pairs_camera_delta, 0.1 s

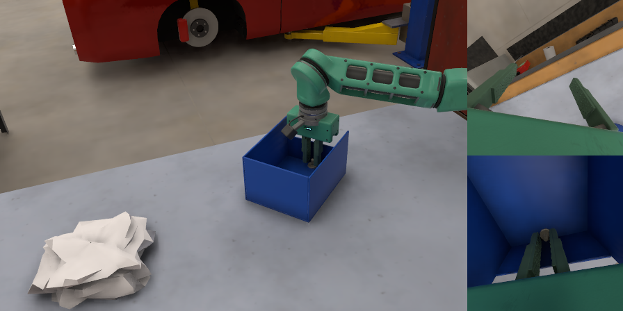R 191 20 1137, 8 82 56, -83 -26 50, 17. L 374 232 580, 7 82 56, -89 -20 40, 104. Base. Camera 686, -7 -82 -56

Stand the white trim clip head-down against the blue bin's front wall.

R: position x=-4 y=-27 z=-22 rotation rx=+0.1 ry=+0.0 rz=-0.1 grip=+40 | L: position x=+0 y=+0 z=+0 | base forward=+0 left=+0 turn_left=+0.0
